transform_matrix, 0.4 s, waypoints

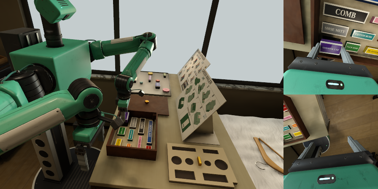R 404 -391 1034, 1 1 -100, 0 -100 -1, 110. L 393 9 887, 0 5 -100, 10 -99 -5, 68. Base. Camera 608 -749 1469, -14 86 -49, 98 19 4
right matrix: 1.000 0.000 0.008 0.404 0.000 -1.000 0.005 -0.391 0.008 -0.005 -1.000 1.034; gripper: 0.110
left matrix: 0.995 0.096 -0.002 0.393 0.096 -0.994 0.048 0.009 0.003 -0.048 -0.999 0.887; gripper: 0.068
base: 0.000 0.000 0.000

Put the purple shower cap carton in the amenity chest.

right matrix: 1.000 0.000 0.008 0.404 0.000 -1.000 0.004 -0.390 0.008 -0.004 -1.000 1.034
left matrix: 0.995 0.096 0.000 0.394 0.096 -0.994 0.046 0.009 0.004 -0.046 -0.999 0.855; gripper: 0.063
